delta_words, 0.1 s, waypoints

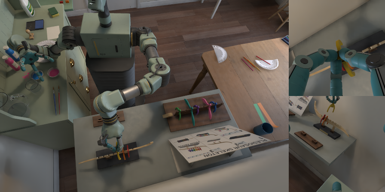R -539 757 511, 69 7 -72, -72 18 -67, 142, tips 0 -82 147, 71 41 147, -71 41 147. L -88 764 102, 14 78 -61, -97 0 -23, 2, tips 0 13 146, 6 -4 146, -6 -5 144. Base. Camera 1017, 4 90 43, 100 -5 0

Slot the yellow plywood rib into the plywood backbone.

R right 1 tipaway 0 L left 4 down 55 near 7 tipnear 2 cw 1 close 2t500487494i492509495m509507494 B500499500
